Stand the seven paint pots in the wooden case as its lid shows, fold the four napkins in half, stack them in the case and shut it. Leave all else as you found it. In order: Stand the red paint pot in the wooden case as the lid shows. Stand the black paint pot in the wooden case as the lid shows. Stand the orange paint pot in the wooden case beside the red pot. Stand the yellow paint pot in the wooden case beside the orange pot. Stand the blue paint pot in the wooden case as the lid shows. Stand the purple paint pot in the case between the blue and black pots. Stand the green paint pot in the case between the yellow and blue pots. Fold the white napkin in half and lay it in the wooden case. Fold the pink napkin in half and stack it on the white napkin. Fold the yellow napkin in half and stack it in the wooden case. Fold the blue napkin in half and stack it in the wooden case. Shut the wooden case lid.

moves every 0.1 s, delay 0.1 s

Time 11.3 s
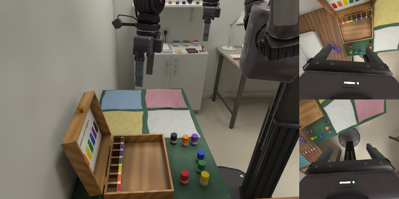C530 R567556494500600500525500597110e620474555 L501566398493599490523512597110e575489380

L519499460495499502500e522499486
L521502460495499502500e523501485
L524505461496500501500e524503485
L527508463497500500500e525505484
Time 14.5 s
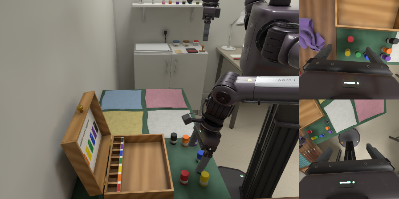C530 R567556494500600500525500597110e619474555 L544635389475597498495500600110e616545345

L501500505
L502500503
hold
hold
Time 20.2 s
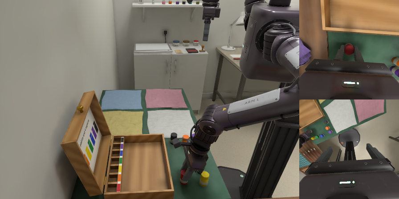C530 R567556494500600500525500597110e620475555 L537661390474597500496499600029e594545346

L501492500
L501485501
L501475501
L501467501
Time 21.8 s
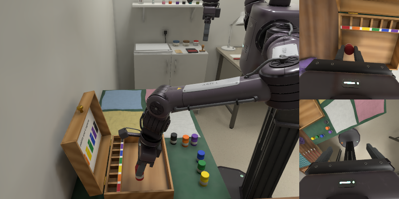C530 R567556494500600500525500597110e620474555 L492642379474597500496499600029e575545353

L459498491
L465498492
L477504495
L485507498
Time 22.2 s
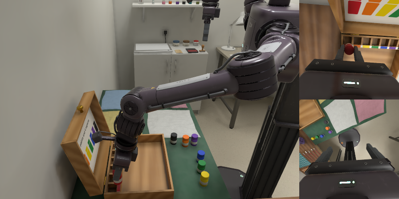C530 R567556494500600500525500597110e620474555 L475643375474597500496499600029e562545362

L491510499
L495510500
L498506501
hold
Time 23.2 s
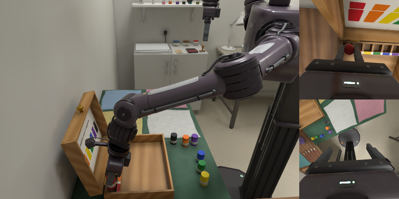C530 R567556494500600500525500597110e620474555 L470648375474597500496499600029e556548367

L502506500
L501507500
L501506500
L502506501
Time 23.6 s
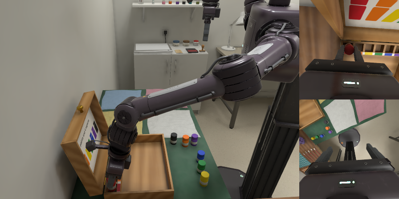C530 R567556494500600500525500597110e620474555 L471651374474597500496499600029e556549367

L502506501
L501505501
L501502501
hold
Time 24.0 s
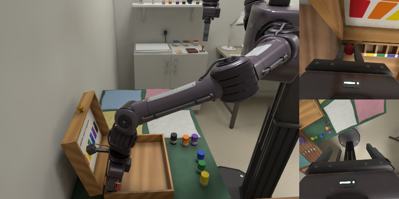C530 R567556494500600500525500597110e620474555 L471654374474597500496499600029e555550368

hold
L502499500
hold
L501499501500500500517
L501499501
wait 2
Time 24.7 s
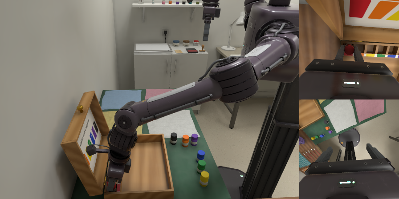C530 R567556494500600500525500597110e620474555 L470654374474597500496499600033e555551369

hold
hold
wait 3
L503492501
L504484501
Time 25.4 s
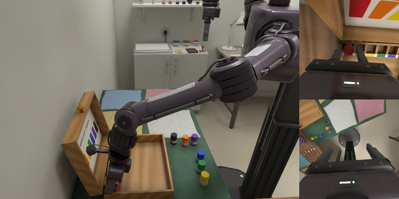C530 R567556494500600500525500597110e620474555 L471654374474597500496499600046e555551369

L506476501
L508473503
L514478511500501500500
L520487520500503500500
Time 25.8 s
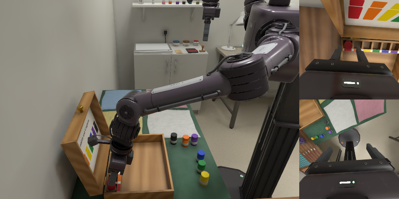C530 R567556494500600500525500597110e620474555 L473644376474596500496499600046e558547364

L526494530500504500500e510495491
L531499536500504500500e508497493
L533500539500504500500e509499493
L534501539500504500500e506500495
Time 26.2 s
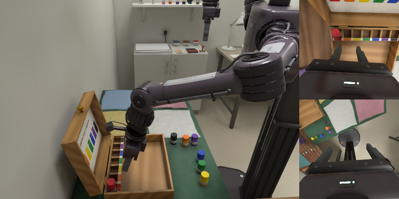C530 R567556494500600500525500597110e620474555 L485643389474596501502499600046e564545360

L534501539500504500500
L534500538500504500500
L533500538500505500500
L533501539500505500500
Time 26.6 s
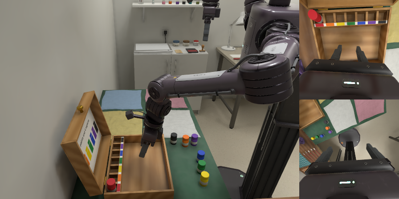C530 R567556494500600500525500597110e620474555 L499643406473596502508500600046e567545358

L534501539500504499500
L534500539500504499500e488501508
L533500539500505500500e485499511
L533500538500505500500
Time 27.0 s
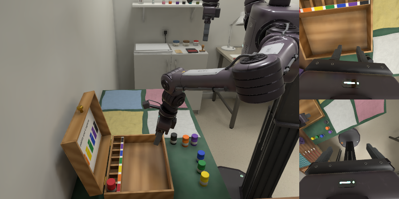C530 R567556494500600500525500597110e620474555 L513644423474596504515500599046e564546360

L533501538500504500500
L532502536500504500500
L526507530500503500500
L520513523
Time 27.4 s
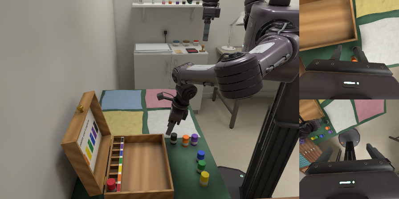C530 R567556494500600500525500597110e619474555 L526645439474596506521500598046e556548367

L515518516500501500500
L511522511e490510513
L506521506e493508510
L503518503e496507506
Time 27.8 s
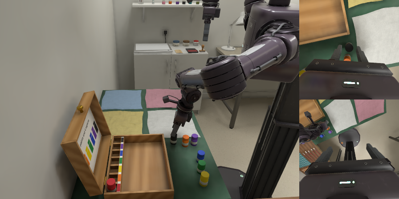C530 R567556494500600500525500597110e620474555 L532654446474597506522500597046e550552374

L502516501
L501513500
L501507500
hold
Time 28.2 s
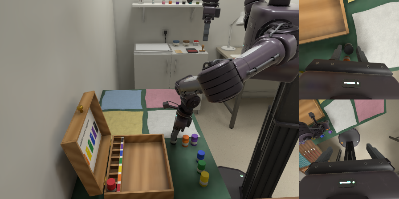C530 R567556494500600500525500597110e619474555 L532660446474597506522500597046e549555376

hold
hold
L501499500500500500496
hold
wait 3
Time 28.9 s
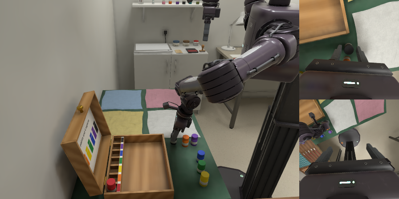C530 R567556494500600500525500597110e619474555 L532660446475597506522500597046e549556376

L501499501500500500496
hold
L501500501500500500496
hold
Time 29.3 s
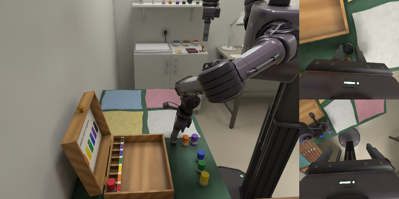C530 R567556494500600500525500597110e619474555 L532660446475597506522500597038e549556376

L501499500500500500496
hold
L501499501500500501496
hold
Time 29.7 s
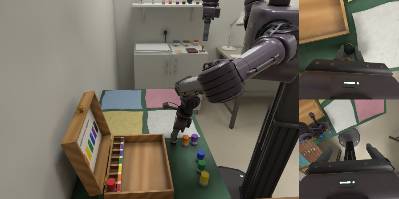C530 R567556494500600500525500597110e619474555 L532660446475597506522500597030e550556376

L502499500500500500496
L501499500
hold
hold
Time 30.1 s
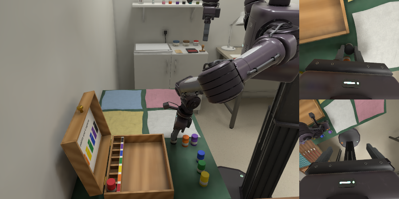C530 R567556494500600500525500597110e619474555 L532660446474596506522500598029e550556376

hold
L501492501
L501484501
L502475501
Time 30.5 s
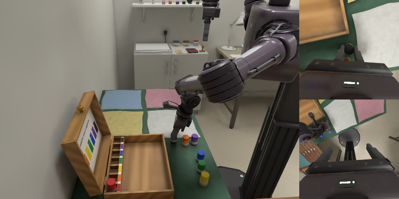C530 R567556494500600500525500597110e619474555 L532658446474596506522500597029e550555375

L501468500
L497466499e501484498
L491470499500499500500
L476482498500497500500
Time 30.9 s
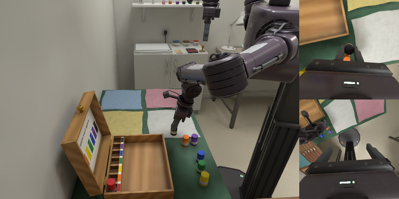C530 R567556494500600500525500597110e619474555 L531645446474596506522499598029e551550373

L462492496500495500500
L455497495500494500500
L453498495500494500500e492495510
L453499495500494500500
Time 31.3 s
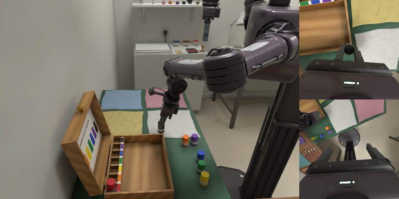C530 R567556494500600500525500597110e620474555 L514642443474597505515499599029e550547373

L453498495500494501500
L453498495500494501500
L453499494499495501500
L453498495500495501500
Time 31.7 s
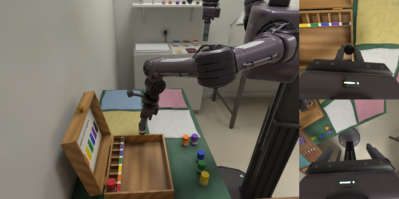C530 R567556494500600500525500597110e620475555 L492642441474597502506499600029e546547379

L455498495500494500500e487501525
L462499496500495500500e488501525
L469501497500496501500e489502524
L479505497
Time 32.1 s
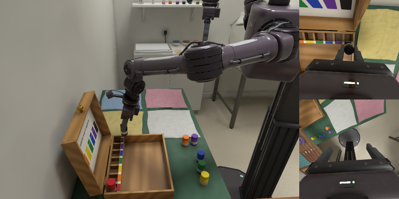C530 R567556494500600500525500597110e619474555 L473642438474597500498499600029e541547388

L487507499500499501500
L493509500
L495509500
L498505500
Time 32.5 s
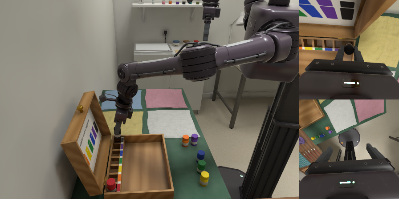C530 R567556494500600500525500597110e620474555 L467646438474597500496499600029e539549394

L501501501
hold
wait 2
L501502500
L501505499
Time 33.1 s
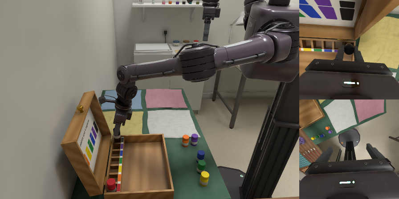C530 R567556494500600500525500597110e620474555 L467647438474596500496499600029e539550395

L501507500
L501507500
L502507500
L502507500
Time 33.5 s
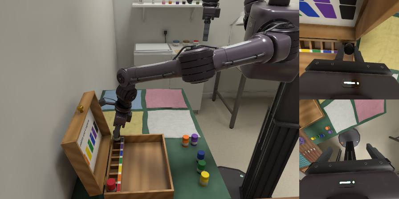C530 R567556494500600500525500597110e620474555 L467650437474597500496499600029e538552396

L501507501
L501506501
hold
hold
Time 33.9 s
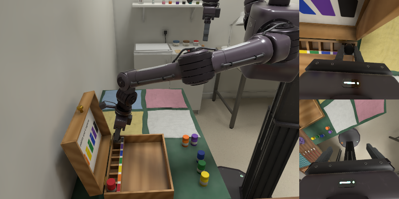C530 R567556494500600500525500597110e620474555 L467654437474596500496499600029e538554397

hold
L501499500500500500515
hold
L502499501
hold
